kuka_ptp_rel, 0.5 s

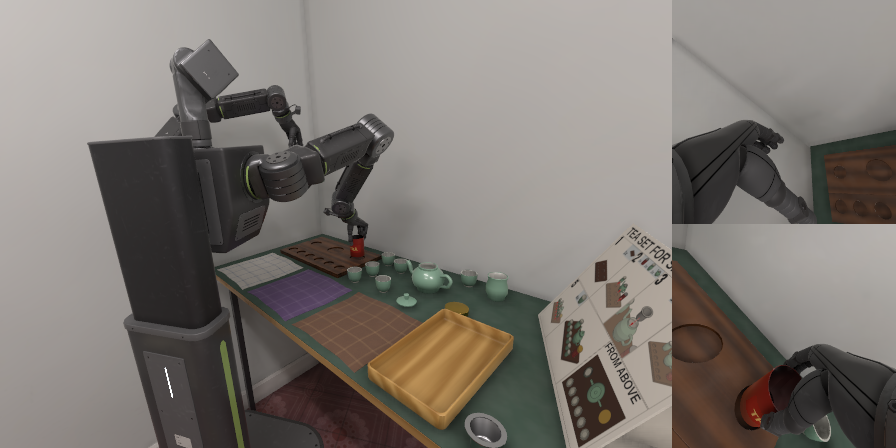R joints -66 146 28 107 46 -48 121, 543 -255 87, 0 0 -100, 92 -40 0, 50, tips 13 8 105, 20 71 105, 5 71 105, -9 36 47, -18 35 43. L joints 126 12 -99 76 91 -81 65, 568 -18 455, 0 0 -100, -100 0 0, 81, tips 13 10 103, 18 -89 104, 3 -90 105, -11 -90 102, -24 -88 86. Torso joints 705. Base. Camera -581 -550 483, 91 31 -27, 30 -95 -6

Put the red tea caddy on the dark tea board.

R: PTP_REL {A1 0.27, A2 0.58, A3 -1.01, A4 -0.01, A5 -0.36, A6 0.67, A7 1.03}
R: GRIP(35.2)
L: PTP_REL {A1 0.05, A2 -0.04, A3 0.03, A4 -0.11, A5 0.05, A6 -0.06, A7 -0.07}
